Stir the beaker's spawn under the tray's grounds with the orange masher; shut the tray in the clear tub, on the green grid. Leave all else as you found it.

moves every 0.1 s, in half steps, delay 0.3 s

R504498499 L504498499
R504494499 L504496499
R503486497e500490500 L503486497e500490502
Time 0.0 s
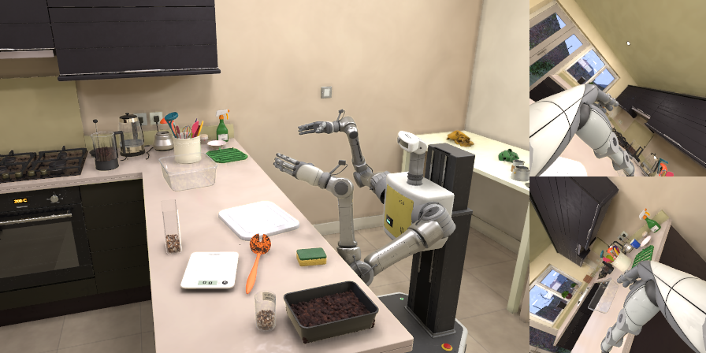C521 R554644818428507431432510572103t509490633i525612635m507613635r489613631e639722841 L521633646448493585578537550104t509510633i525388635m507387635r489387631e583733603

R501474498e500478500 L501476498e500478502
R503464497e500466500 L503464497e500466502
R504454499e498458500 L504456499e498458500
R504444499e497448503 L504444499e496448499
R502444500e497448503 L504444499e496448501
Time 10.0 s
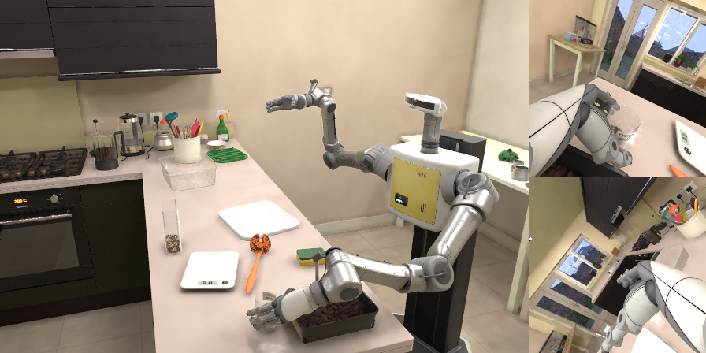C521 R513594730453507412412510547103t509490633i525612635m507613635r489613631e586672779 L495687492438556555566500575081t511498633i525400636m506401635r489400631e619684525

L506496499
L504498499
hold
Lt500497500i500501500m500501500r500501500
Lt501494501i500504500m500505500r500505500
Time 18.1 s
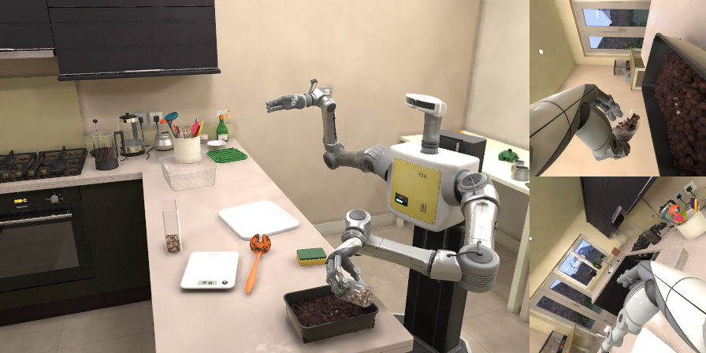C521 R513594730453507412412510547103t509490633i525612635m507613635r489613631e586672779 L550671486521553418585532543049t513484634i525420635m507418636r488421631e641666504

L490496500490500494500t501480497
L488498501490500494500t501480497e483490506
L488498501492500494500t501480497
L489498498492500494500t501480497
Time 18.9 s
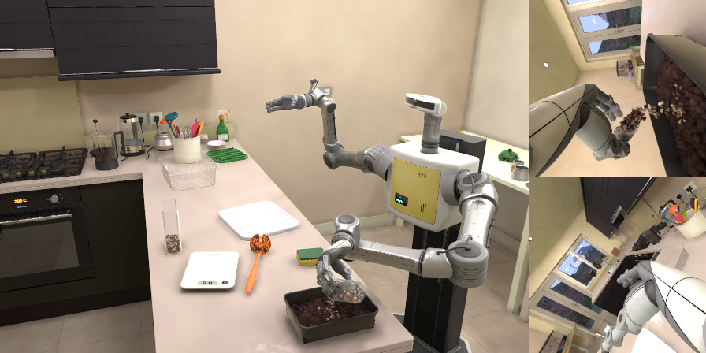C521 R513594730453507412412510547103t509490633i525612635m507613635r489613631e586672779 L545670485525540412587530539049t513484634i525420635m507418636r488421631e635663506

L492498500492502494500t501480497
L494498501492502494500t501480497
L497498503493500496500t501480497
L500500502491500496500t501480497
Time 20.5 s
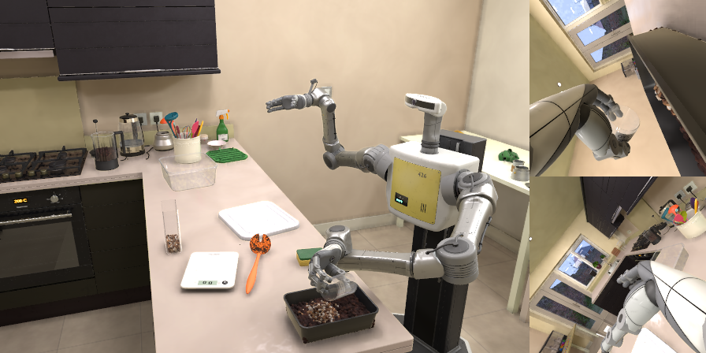C521 R513594730453507412412510547103t509490633i525612635m507613635r489613631e586672779 L541669487529515405592524532049t513484634i525420635m507418636r488421631e630663509

Lt501480497
L504496499500500502500t501480497
L506496499505500505500t501480497
L510494498512500509500t501480497e503498497
L515490494522500513500t501480497e509498494
L519488493527500518500t501480497e518498490
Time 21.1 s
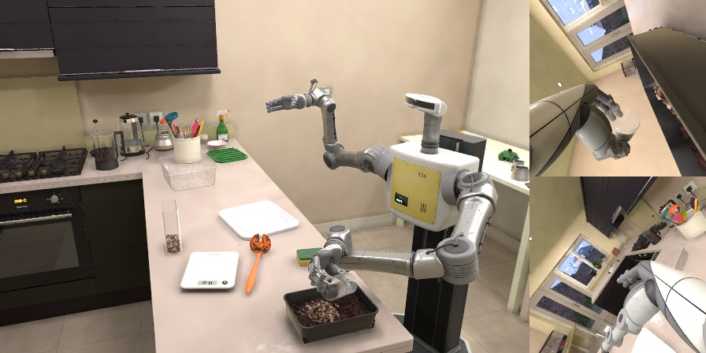C521 R513594730453507412412510547103t509490633i525612635m507613635r489613631e586672779 L542669487529515405592524532049t513484634i525420635m507418636r488421631e630663509

L520488491532500521500t501480497e522502489
L522488491532498523500t501480497e524502488
L522486491534498523500t501480497
L522486491534500523500t501480497
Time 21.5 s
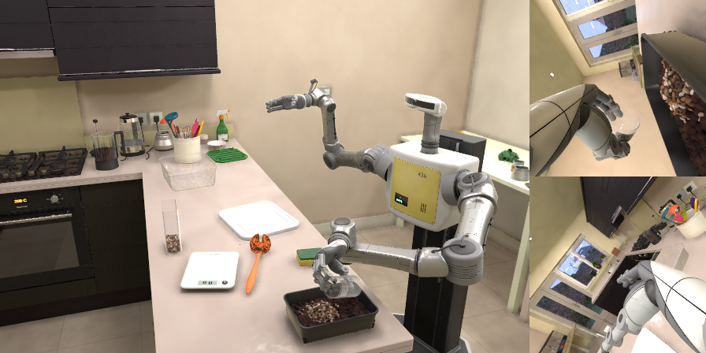C521 R513594730453507412412510547103t509490633i525612635m507613635r489613631e586672779 L544668486526532409589528536049t513484634i525420635m507418636r488421631e633662507

L522484489532500523500t501480497
L520484491532500523500t501480497
L520484491532500523500t501480497
L520482491532500523500t501480497
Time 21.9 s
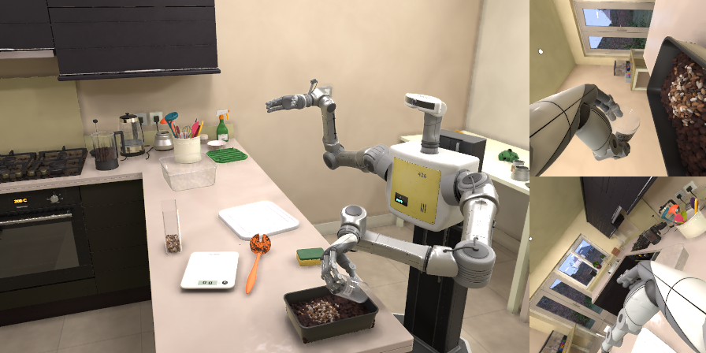C521 R513594730453507412412510547103t509490633i525612635m507613635r489613631e586672779 L548667485520557420584532544049t513484634i525420635m507418636r488421631e638663504

L520480491532500523500t501480497
L520478491534500523500t501480497e525504492
L520478491534500523500t501480497e527504492
L519476492532500523500t501480497e525502492
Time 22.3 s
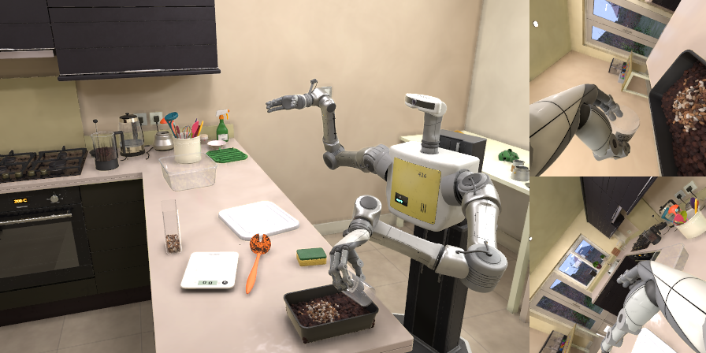C521 R513594730453507412412510547103t509490633i525612635m507613635r489613631e586672779 L551665484509576436578535551049t513484634i525420635m507418636r488421631e644665502

L519476493532500523500t501480497
L519472493532500523500t501480497
L517472494534500523500t501480497
L517472494534500523500t501480497
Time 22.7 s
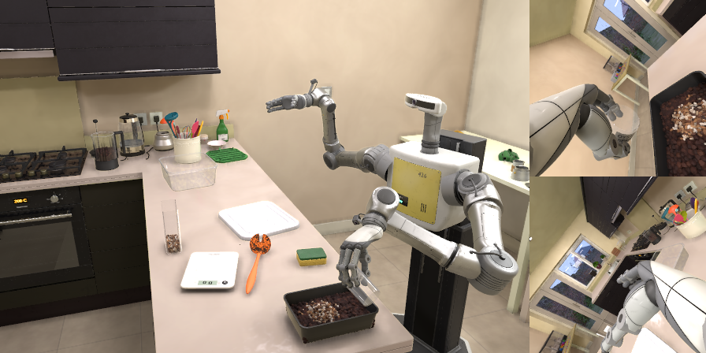C521 R513594730453507412412510547103t509490633i525612635m507613635r489613631e586672779 L554661483495590456573534560049t513484634i525420635m507418636r488421631e650666500

L517474494534498523500t501480497
L513476493532500523500t501480497
L501478496532500523500t501480497
L479486499534502523500t501480497
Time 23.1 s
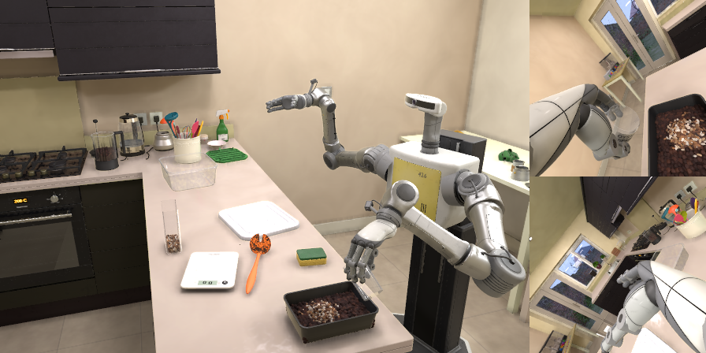C521 R513594730453507412412510547103t509490633i525612635m507613635r489613631e586672779 L556656483480596478568529567049t513484634i525420635m507418636r488421631e654668500

L445498503534502521500t501480497
L415508508534504521500t501480497
L400514511534504521500t501480497
L394516513534504521500t501480497
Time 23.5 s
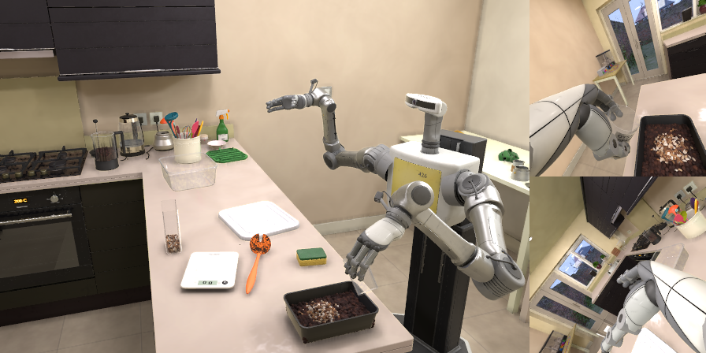C521 R514594730453507412412510547103t509490633i525612635m507613635r489613631e586672779 L553652483465594502564523573049t513484634i525420635m507418636r488421631e654671500

L394514513532504523500t501480497
L396514510532504523500t501480497
L396516510532504523500t501480497
L394518513532504523500t501480497
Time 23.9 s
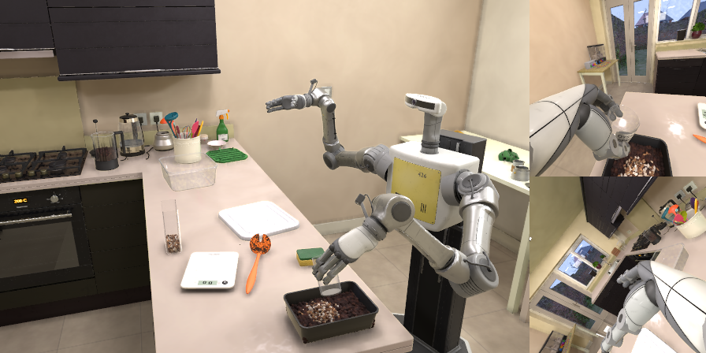C521 R513594730453507412412510547103t509490633i525612635m507613635r489613631e586672779 L532655486453585525564513576049t513484634i525420635m507418636r488421631e641673506

L396520512532502521500t501480497
L406528512529502520500t501480497
L430550510522500515500t501480497
L456576506513500511500t501480497
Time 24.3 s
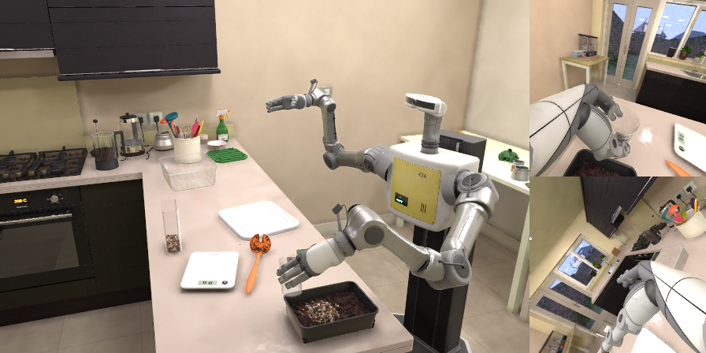C521 R513594730453507412412510547103t509490633i525612635m507613635r489613631e587672779 L509658490443568546566505575049t513484634i525420635m507418636r488421631e626674514

L482594502t501480497
L496596501t501480497
L502578501t501480497
L502552501t501480497
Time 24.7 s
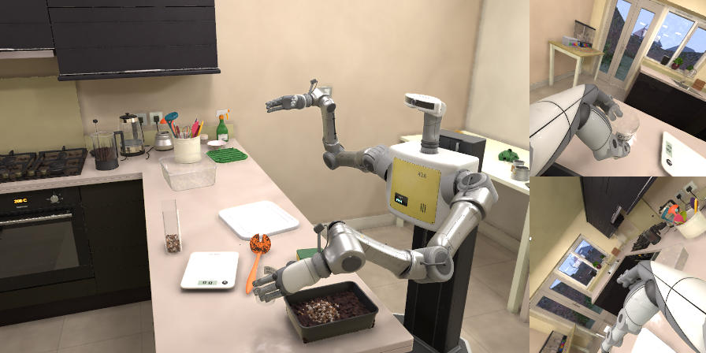C521 R513594731453507412412510547103t509490633i525612635m507613635r489613631e586672779 L496669492438555556567500575049t513484634i525420635m507418636r488421631e617674522

L502534501t501480497
L502526500t501480497
L504516499t501480497
L504508499t501480497
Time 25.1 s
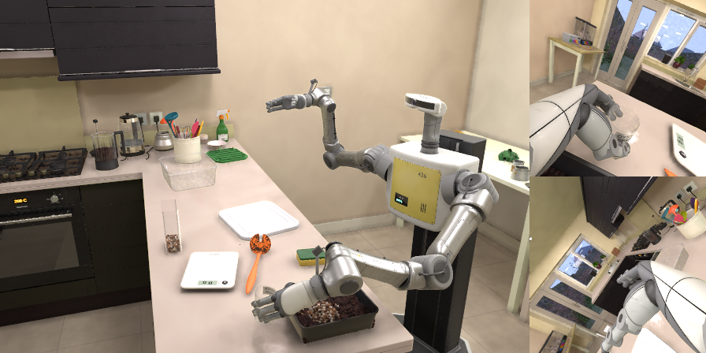C521 R513594730453507412412510547103t509490633i525612635m507613635r489613631e586672779 L495684492438555555566500575049t513484634i525420635m507418636r488421631e618682525

Lt501480497
Lt501480497
Lt501480497
Lt501480497
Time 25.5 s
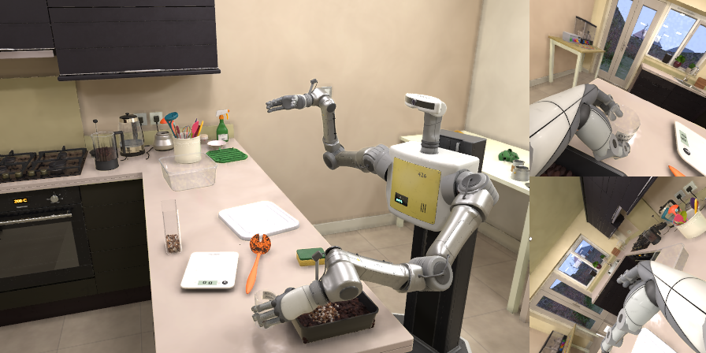C521 R514594731453507412412510547103t509490633i525612635m507613635r489613631e586672779 L495687492437555555566501575049t513484634i525420636m507418636r488421631e619684526

Lt501488499i499507499m500504499r500501500
Lt500498500i500501500m500501500r500501500
Lt500501500i500499500m500499500r500499500
hold
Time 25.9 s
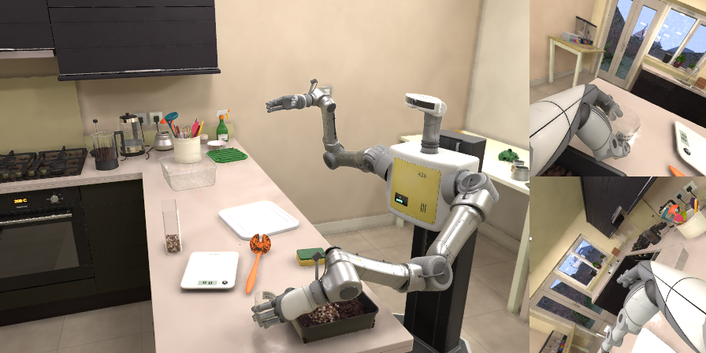C521 R513594730453507412412510547103t509490633i525612635m507613635r489613631e586672779 L495687492437556555566501575049t513484634i525420636m507418636r488421631e619684526

Lt500500499i500499500m500499500r500498500
Lt500501500i500499500m500498500
Lt499503500i500496500m500496500r500496500
Lt499506500i500490500m500492500r500490500
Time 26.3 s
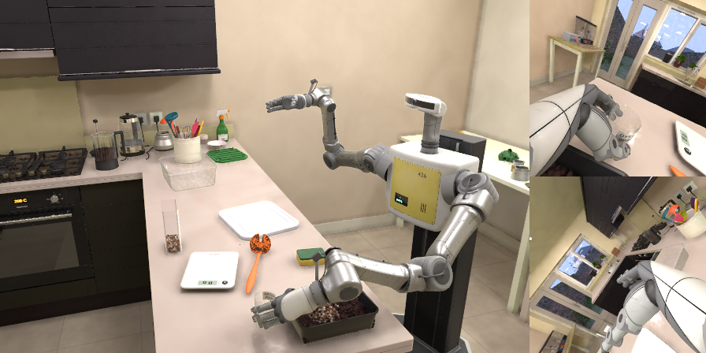C521 R513594730453507412412510547103t509490633i525612635m507613635r489613631e586672779 L495687492438556555566500575053t513486634i525418636m507417636r488420631e619684526

Lt499508500i500488500m500490500r500486500
Lt499509500i500488500m500490500r500486500
Lt498509500i500489500m500490500r500488500
hold
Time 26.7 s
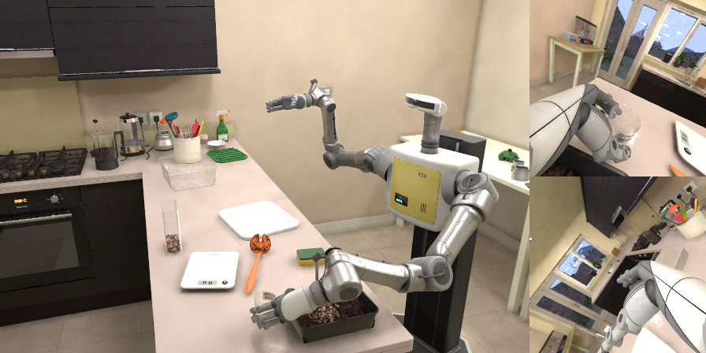C521 R513594730453507412412510547103t509490633i525612635m507613635r489613631e586672779 L495687492438556555566500575064t512491634i525411636m507410636r488412631e619684526

Lt500502500
hold
hold
hold
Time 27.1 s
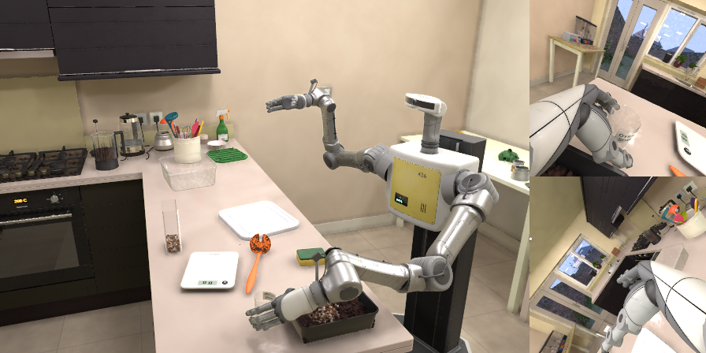C521 R513594730453507412412510547103t509490633i525612635m507613635r489613631e586672779 L495687492438556555566500575086t510500634i525398636m507399636r488398631e619684526

hold
L504496499
L507492496
L511484493
L518472488
L528454479e513480476
L536438471
L543426465
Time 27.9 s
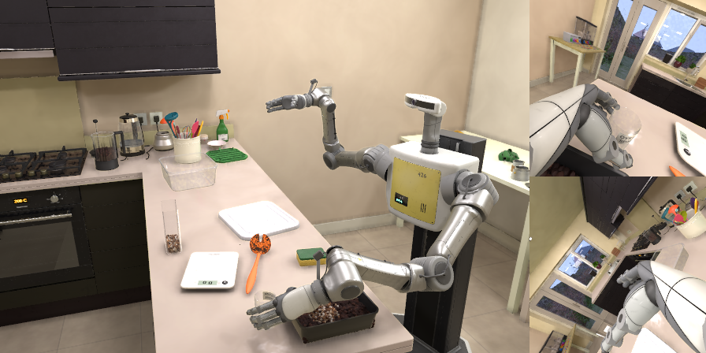C521 R513594730453507412412510547103t509490633i525612635m507613635r489613631e586672779 L496686491437556555566500575086t510500634i525398636m507399636r488398631e619684525

L540430468
L531446474
L519468485
L511484493
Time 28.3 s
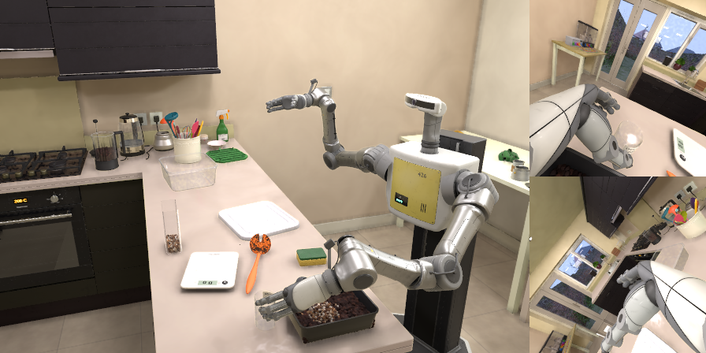C521 R514594730453507412412510547103t509490633i525612635m507613635r489613631e587672779 L503673485437555555566501575086t510500634i525398636m507398636r488398631e623680520

hold
hold
hold
hold
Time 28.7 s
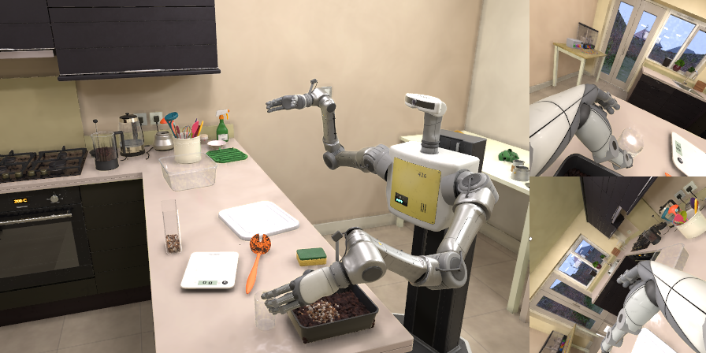C521 R513594730453507412412510547103t509490633i525612635m507613635r489613631e587672779 L506667482438556555566500575086t510500634i525398636m507398636r488398631e624676517

Ri498500500m499486499r500495501
Ri495500500m498458489r499471498
Ri493500500m499441463r499437474
Ri494500499m501454449r500440447
Rm501480460r506468450
Rm501496482r502494469
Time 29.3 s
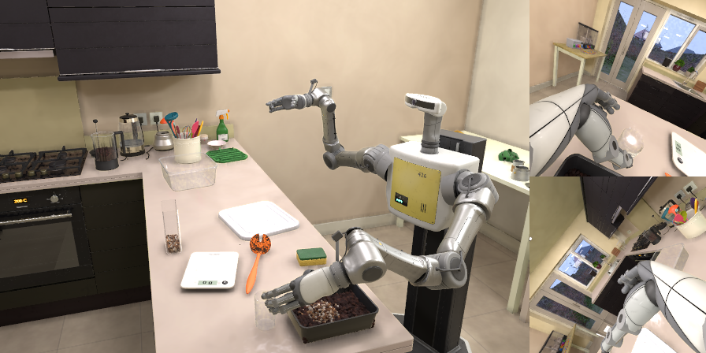C521 R513594730453507412412510547090t509490633i521612635m505580629r487591631e587672779 L506667482438556555566500575086t510500634i525398636m507398636r488398631e625676517

Rm501499495r500500490
Rr500500495
hold
R501500498
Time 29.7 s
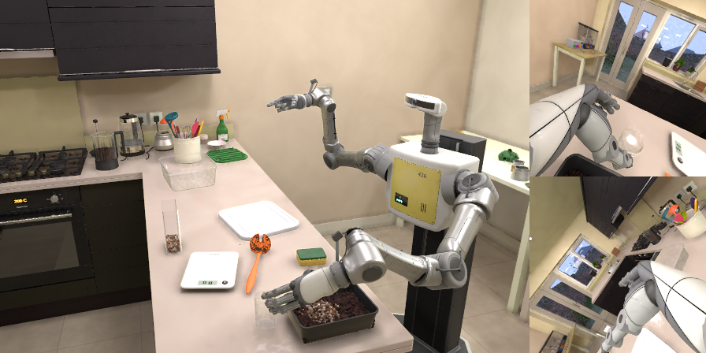C521 R513594730453507412412510547071t509490633i517608636m506547581r490544575e587672779 L506667482438556555566500575086t510500634i525398636m507398636r488398631e625676517

R494504493500498498500
R486510485499496496500e482504492
R480514476497494495500e474508488
R472520468497492495500e470510485
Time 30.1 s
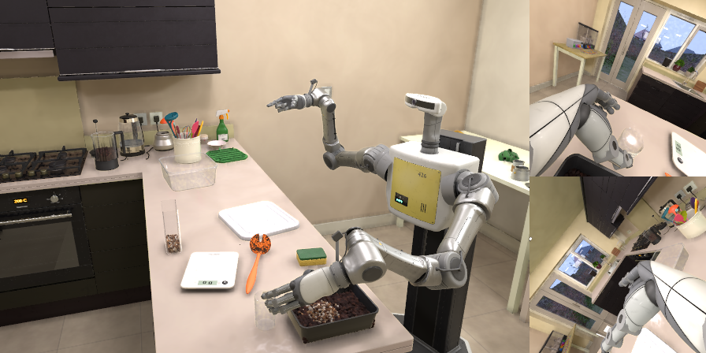C521 R513594730453507412412510547071t509490633i517608636m507547580r490544572e587672779 L506667482438556555566500575086t510500634i525398636m507398636r488398631e625676517

R466524461496490493500e467512481
R462528451498490490500e460510479
R457532440497488488500e452512472
R454536429499486488500e448510469
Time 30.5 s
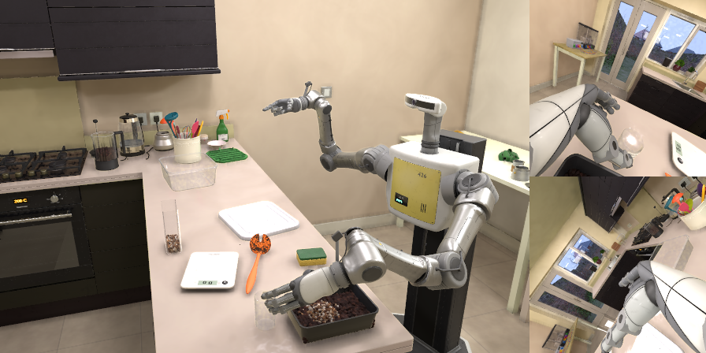C521 R508598725458507409411515542071t509490633i517608636m507547580r490543572e582674777 L506668482438556555566500575086t510500634i525398636m507398636r488398631e624676517

R452536417499484488500e442508464
R453538406501482487500e439506461
R456538393501480487500e436502456
R460538382503480487500e433498450
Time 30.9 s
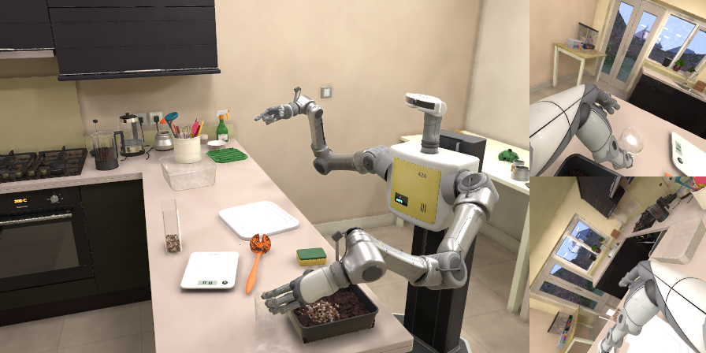C521 R498605712467509406409523534071t509490633i517608636m507547580r490543572e573676772 L506668482437556555566500575086t510500634i525398636m507398636r488398631e625676517

R464538373507480488500e430494447
R470536365509480488500e429488443
R479536357512478489500e428482439
R485534351514478490500e430476437
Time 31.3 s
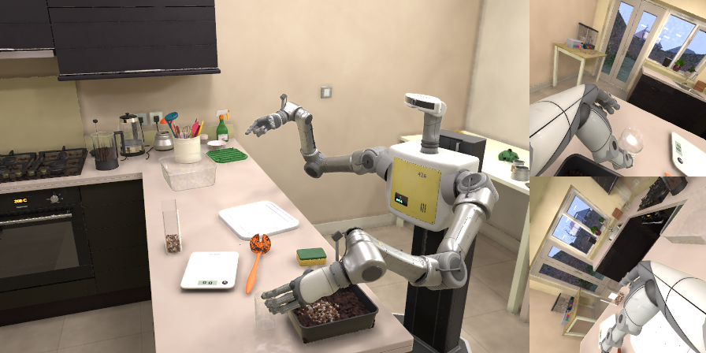C521 R489613689482512402407531521071t509490633i517608636m507547580r490543572e561677763 L506667482437556555566501575086t510500634i525398636m507398636r488398631e625676517

R494534351517480492500e431472432
R502534354519480493500e434462431
R511534356519482495500e441462434
R517534362522482497500e446454435
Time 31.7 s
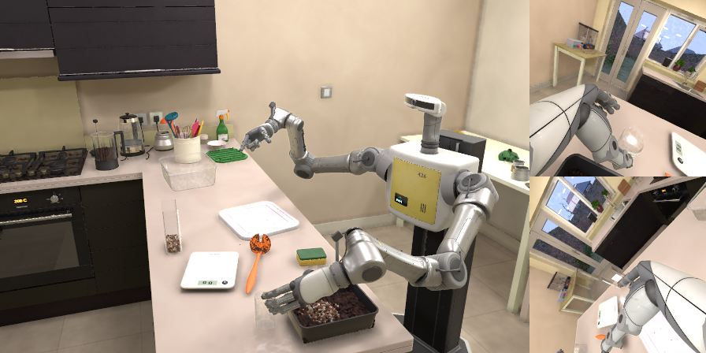C521 R485622660499522402408537510071t509490633i517608636m507547580r490543572e546673751 L506668482437556555566500575086t510500634i525398636m507398636r488398631e625676517

R523536369525484500500e449450434
R523536380527486502500e454444437
R526536391528490504500e458436436
R523536406528492506500e465436440
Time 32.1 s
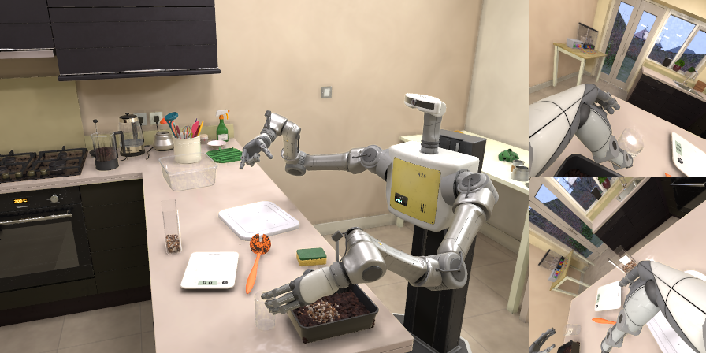C521 R487630631512536408408539503071t509490633i517608636m507547580r490543572e534665738 L506667482437556555566500575086t510500634i525398636m507398636r488398631e625676517

R520536419529494508500e473438447
R517534432527494510500e475436448
R514534445527496510500e483436453 Le492498502
R506532457527500510500e486440458
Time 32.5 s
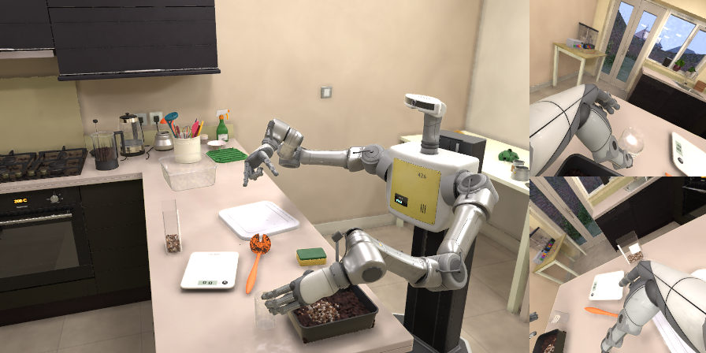C521 R491639610518554418407536504071t509490633i517608636m507547580r490543572e526652726 L506668482437556555566500575086t510500634i525398636m507398636r488398631e625676516

R500526467526502512500e491436463
R499524478524502513500e496438464
R495520487521502511500e499444469
R492514494519504512500e500450473
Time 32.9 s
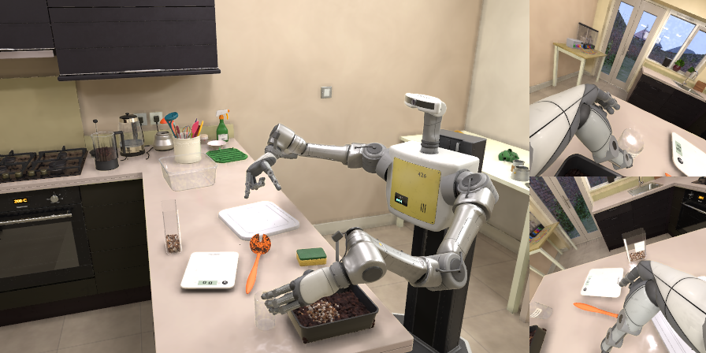C521 R492646600515570430405529508071t509490633i517608636m507547580r490543572e522639717 L506667482437555555566500575086t510500634i525398636m507398636r488398631e625676517

R490514500517506510500e501458479 L502498501
R489510505515506511500e503460477
R487506505514504509500e504464481
R489504507512504507500e503472485
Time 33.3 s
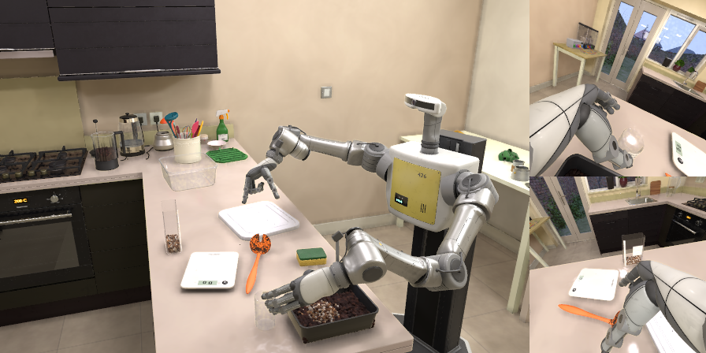C521 R491651597507580441403519514071t509490633i517608636m507547580r490543572e522627712 L506667482437555555566500575086t510500634i525398636m507398636r488398631e625676517

R492502508510504506500e503476485
R494500508508502506500e502482489
R497500505e501492494
R499500502502502501500e499498494
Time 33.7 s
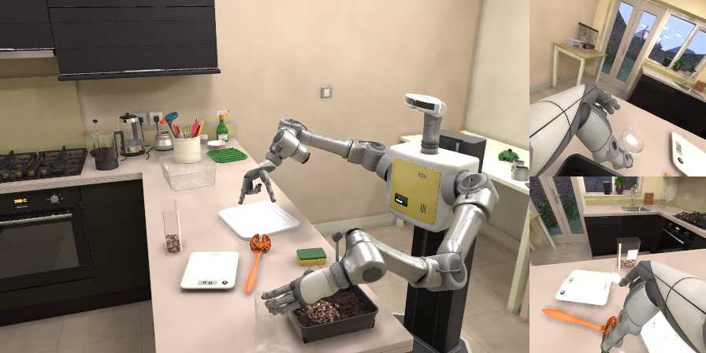C521 R487653599501586448402512518071t509490633i517608636m507547580r490543572e523619709 L506668482437555555566500575086t510500634i525398636m507398636r488398631e625676517

hold
hold
hold
hold
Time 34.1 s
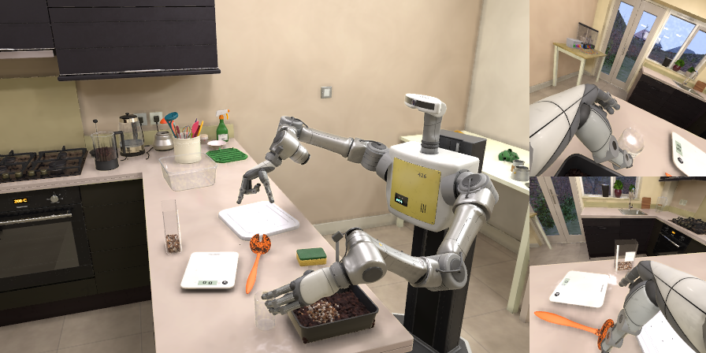C521 R486654600498587451402509520071t509490633i517608636m507547580r490543572e524616709 L506668482438555555566500575086t510500634i525398636m507398636r488398631e625676517

hold
R504496501
R506496501
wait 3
R502504489504498501500t501504501i500501500 L518492500506498499500t500498500m500502500r500502500
